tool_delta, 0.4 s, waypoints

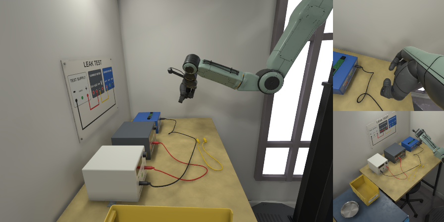R 77 271 971, -25 96 9, 33 0 94, 17, tips 22 31 129, 23 82 130, 8 53 89, -13 48 80. Camera 457, -2 32 95, 100 5 0

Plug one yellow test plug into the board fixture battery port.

R376436545489506538499t500500500i500500500m500500500r500501499
